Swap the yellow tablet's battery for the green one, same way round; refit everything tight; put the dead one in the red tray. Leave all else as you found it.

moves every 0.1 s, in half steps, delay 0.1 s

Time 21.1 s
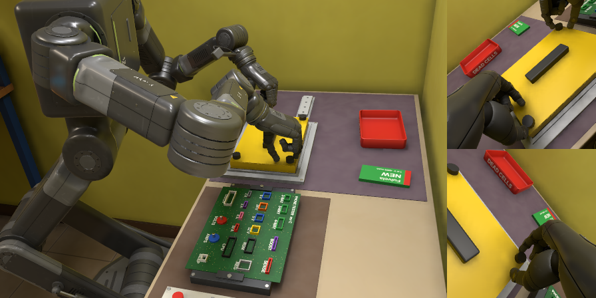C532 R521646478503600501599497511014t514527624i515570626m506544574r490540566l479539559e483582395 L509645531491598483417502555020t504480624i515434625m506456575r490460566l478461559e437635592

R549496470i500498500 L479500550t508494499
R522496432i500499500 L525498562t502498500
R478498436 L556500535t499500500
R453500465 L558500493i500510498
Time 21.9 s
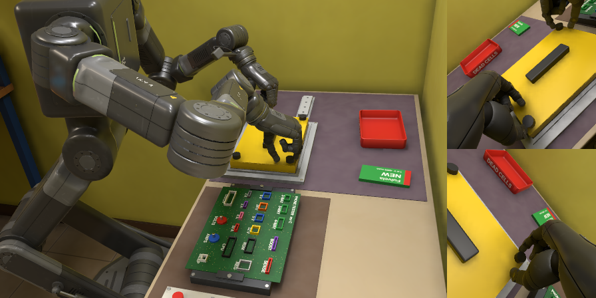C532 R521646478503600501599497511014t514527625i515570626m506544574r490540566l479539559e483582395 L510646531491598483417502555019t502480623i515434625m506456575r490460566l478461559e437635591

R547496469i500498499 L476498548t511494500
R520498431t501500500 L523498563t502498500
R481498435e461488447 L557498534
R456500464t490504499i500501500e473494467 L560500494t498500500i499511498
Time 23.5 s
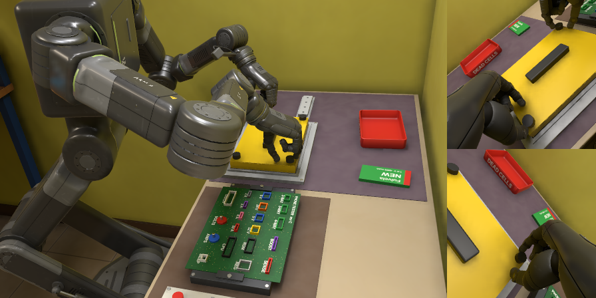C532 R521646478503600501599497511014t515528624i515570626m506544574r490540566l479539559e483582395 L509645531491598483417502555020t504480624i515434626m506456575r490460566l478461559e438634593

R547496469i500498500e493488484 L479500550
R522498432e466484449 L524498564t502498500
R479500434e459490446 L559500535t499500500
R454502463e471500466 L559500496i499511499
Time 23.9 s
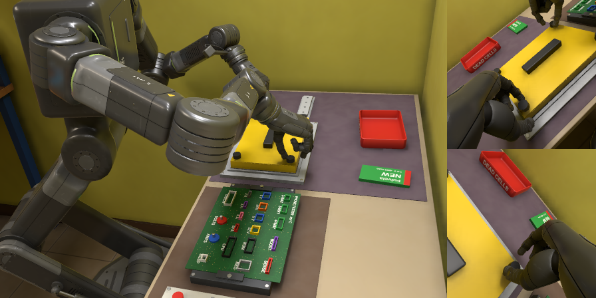C532 R527645472502600501599498511018t524522625i515566626m506544574r490540566l479539559e483581395 L507646539491598482417503556015t517472625i515428626m506456575r490460566l478461559e431633597

R452502529t495503499e507514513 L520498447i500504500
R477500567t499501500e537518553 L474498435i499501500
R517496564 L442498464
R544498531i501492499 L435500505t513494500i500499500
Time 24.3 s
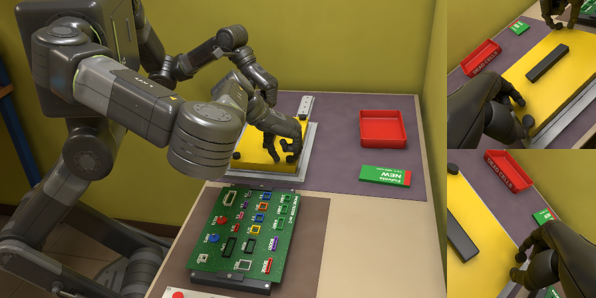C532 R521646478502600501599497511014t515527625i515570626m506544574r490540566l479539559e483583395 L509646531491598483417502555020t504480624i515434626m506456575r490460566l478461559e438634593

R547496469i500498500 L479498550
R522498432 L524498564t501499500
R479500434e459488446 L559500535t499500500i499502499
R453502465t489503499e471496466 L561500497i499511498
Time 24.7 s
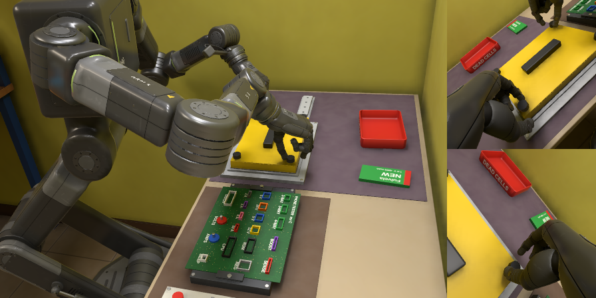C532 R527645472502600501599498511017t522523626i515566626m506544574r490540566l479539559e483582395 L507646539491598482417503556016t516473625i516427627m506456575r490460566l478461559e431632598

R452500529e508510514 L522498448i500504499
R478500565t499501499e537518553 L474498435i500501500
R519496565t501500500i501499499 L441498465
R544498531i501492498 L435500505t514494501
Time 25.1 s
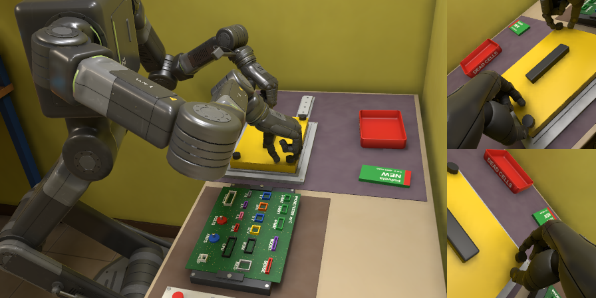C532 R521646478503600501599497511014t514528624i514570626m506544574r490540566l479539559e483583395 L510645531491598483417502555020t503480624i515434625m506456575r490460566l478461559e438634594

R547496469i500498499 L477500549
R521498429 L524498564t502498500
R480498437e461486447 L557500534t499500500
R455500466t490504499e473494467 L563500498i499510498
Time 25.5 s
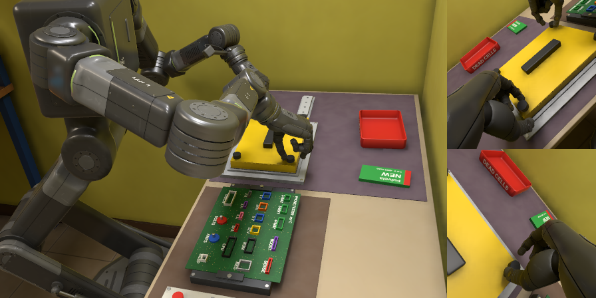C532 R527646471502600501599498511017t521523625i515566625m506544574r490540566l479539559e483582395 L507646539491598482417503556015t516472625i516427627m506456575r490460566l478461559e431632599

R453500531e510510515 L522498448i500503499e535518458
R476500564t499501500e536520552 L476498436e503524461
R517496564e542512557 L441498465e465514490
R544498531i501493499e525500534 L435500505t513494500
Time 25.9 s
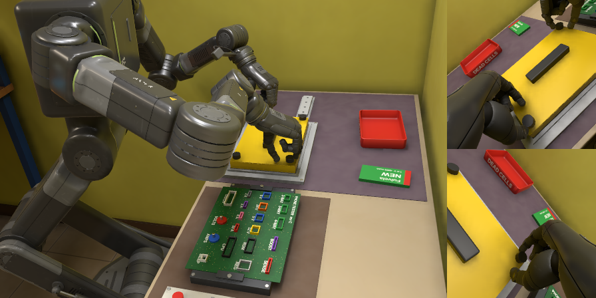C532 R521646478503600501599497511014t514528624i515569626m506544574r490540566l479539559e483583395 L510645531491598483417502555020t504480624i516434625m506456575r490460566l478461559e438633594

R549496470e494486485 L476498551t507494499
R522498432t501500500e468484450 L523498563t501498500
R479500434e459490446 L557500534t499500500i499501500
R454500468t494506498 L559502492i499511499
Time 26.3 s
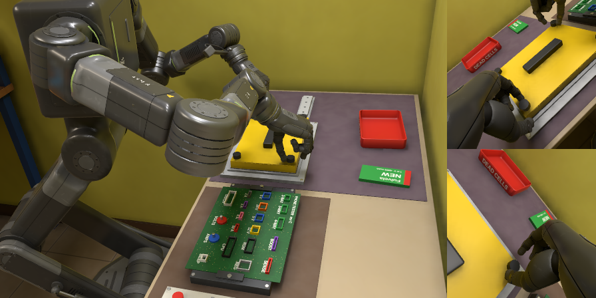C532 R527645471502600500599498511016t518523625i515566625m506544574r490540566l479539559e483582395 L507646539491598482417503555015t516472624i515428626m506456575r490460566l478461559e431632599

R451502530t498502499 L522498448i500503500
R477500567 L473498437
R519496565i500499500 L440498467
R546498528i501493499e526494532 L439500507t512493500
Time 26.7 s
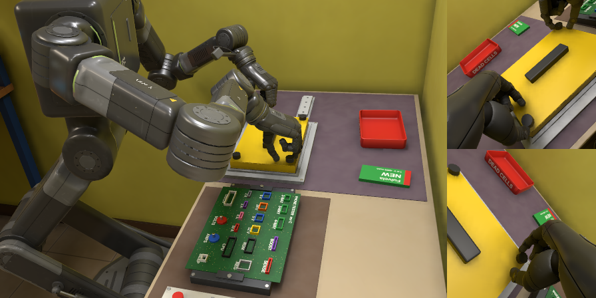C532 R521646478503600501599497512014t515527624i515569626m506544574r490540566l479539559e483584395 L509646531490598482417502555020t508480625i515434626m506456575r490460566l478461559e438633594

R547496469i500498500e496480486 L479498550t505495500
R520498431e468480450 L525498562t501499500
R478500436t499500500e459492446 L557500534t499500500
R454500468t494506499e472502468 L557500492i499510498
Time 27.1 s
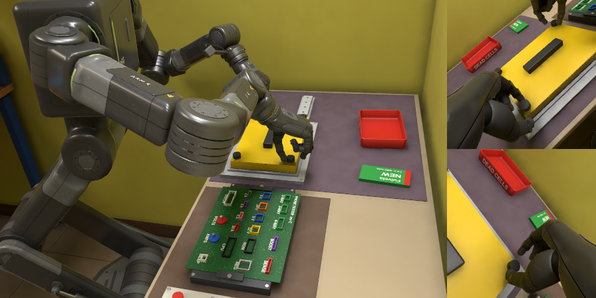C532 R527645471502600500599498511016t517523625i515566625m506544574r490540566l479539559e483582395 L507646539491598482417502555015t516472624i515429626m506456575r490460566l478461559e432631599

R451502530t499503500e507516516 L520498447i500503499
R478498565t500501500e536518552 L476498436i500501500
R513498555e535510549 L451498469i500499500
R534500517i501493499e517498523 L452500508t511492500
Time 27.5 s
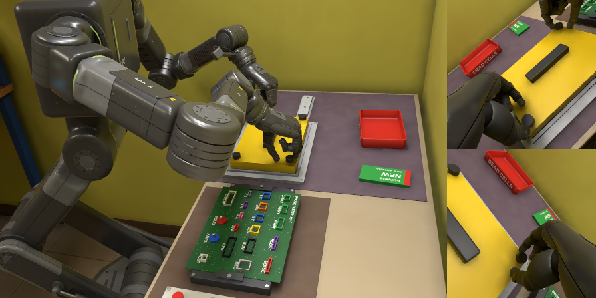C532 R521646478503600501599497512013t515528624i515569626m506544574r490540566l479539559e483583395 L509646531490598483417502555021t508481625i515434625m506456575r490460566l478461559e438633595

R528498481i500499499 L486500529
R503496474 L514498519t501499500
R491498479i500501500 L518500508t499500500
L508498502
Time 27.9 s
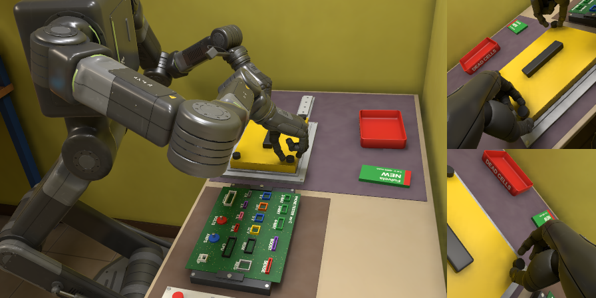C532 R525646475503600501599497511012t515527624i515566625m506544574r490540566l479539559e483583396 L508646535491598482417502555012t516472624i515433625m506456575r490460566l478461559e434632597

L502498501
hold
hold
R498500499
Rt500502500i500498500 Lt500498500i500502500
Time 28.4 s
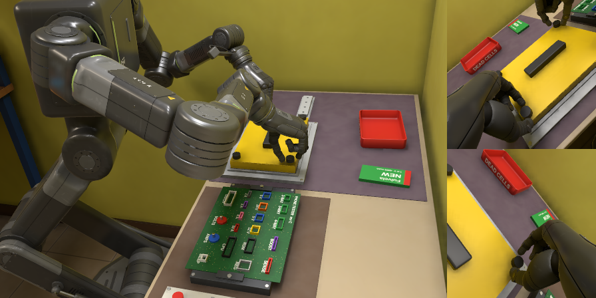C532 R524646474503600501599497511012t515527624i515567625m506544574r490540566l479539559e483583394 L508646535491598482417502555012t515472624i515434625m506456575r490460566l478461559e435632597

Rt500504500i500496500 Lt500495500i500504500
Rt500504500i500496500
Rt500504500i500496500 Lt500496500i500504500
Rt500499500i500495500 Lt500500499i500501500
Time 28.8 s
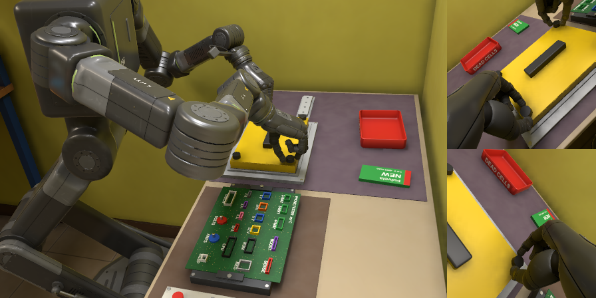C532 R524646474503600501599497511008t515530624i515564625m506544574r490540566l479539559e483583394 L508646535491598482417502555008t515469624i515436625m506456575r490460566l478461559e435632597

R500498500t500502499i500497499 Lt500496499i500504499m500500499r500500499l500500499
Rt501507498i501494498m500500497r500501498l500500498 Lt501494498i501506498m500500497r500500497l501500497
Rt501509498r500500497l501500497
Rm500500497r500500497 Lt501494499m500500497r500500497l501499497
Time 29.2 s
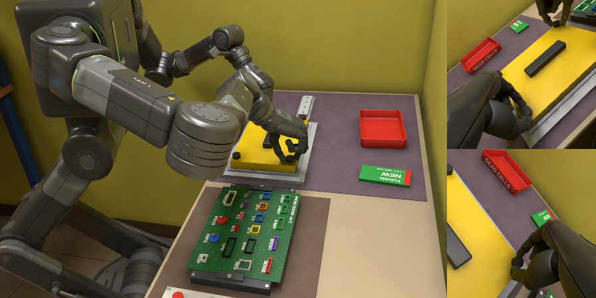C532 R524646474503600501599497511007t515530624i515561625m506544574r490540565l478539559e483583394 L508646535491598482417502555007t515469624i515437625m506456573r490460564l479461558e435632597

R498496499i501494498m500500497r500500497l501501498 L498496499t500494499m500500497r500500497
R500492500m500500497r500500497l500500498 L498492499m500500497l500500498
R500486500m500500497r500500497l500500498 L498486499m500500497r500499497l500500498
R500484500m500500497r500500497l500500498 L500484500t501493498i501506498m500500497
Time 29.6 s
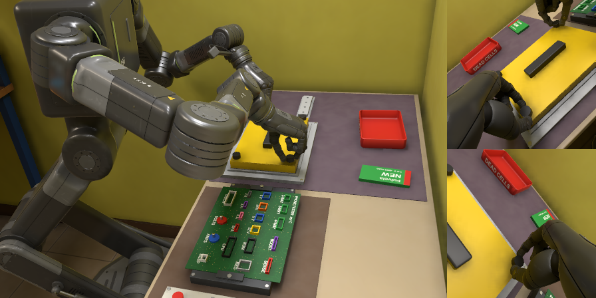C532 R524645474503600501599497511007t515531624i516562625m507544569r490540561l479540556e483583394 L508645535491598482417502555006t515468624i516438625m507456569r490460561l479460555e435632597

R498488499 L500488500m500500497l500499498
Rm500500497r500501498l500501498
Lm500499498r500499499l500499499
hold
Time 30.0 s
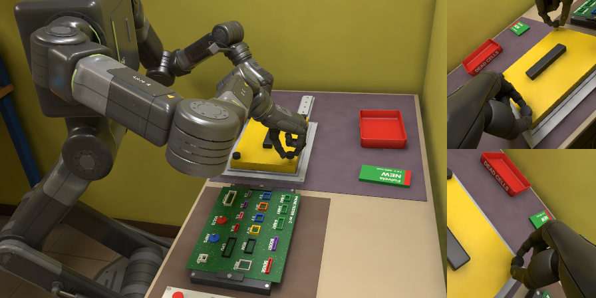C532 R524643474503600501599497511007t515531624i516562625m507544566r490540558l479540553e483582394 L508643535491598482417502555006t515468624i516437625m507456566r490459559l478459553e436631598

Rr499502499l500501500
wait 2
R500496500 L500490500
R500494500 L505482503500496500500
R500490500 L518478510501486498500
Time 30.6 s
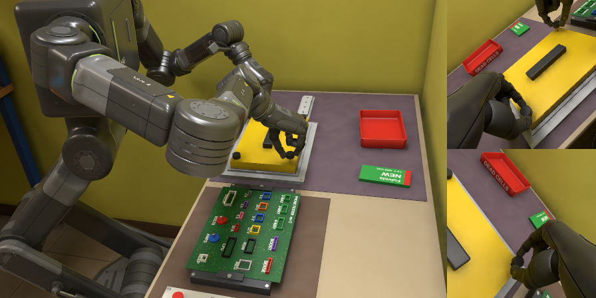C532 R524643474503600501599497511007t515531624i516562625m507544565r489543557l478541552e483582394 L508642535491598482417502555007t515468624i516437625m507455565r490458558l478459552e436631598

R498488499 L530482516500476500500
R500486504 L540488522500466500500
R500486509 L547494526500462500500
R502486517500498500500 L549496527500460500500
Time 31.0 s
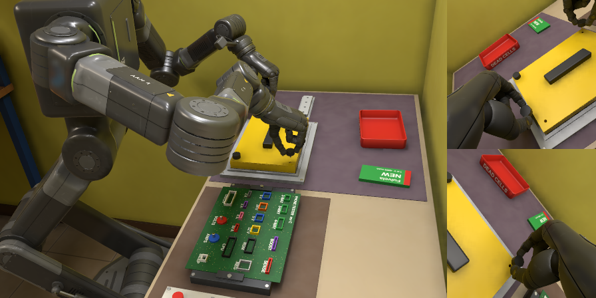C532 R524641475503600501599497511007t515531624i516562625m507544565r489543557l478541552e483581394 L515639539494598481408502539007t515468624i516437625m507455565r490458558l478459552e439632596

R504486523500496500500 L551496528501460498500
R505488532500494500500 L554496534501462498500
R507492538500494500500e524494531 L557500545501466498500e521502482
R508496543500494500500 L566504562500472500500e524496493
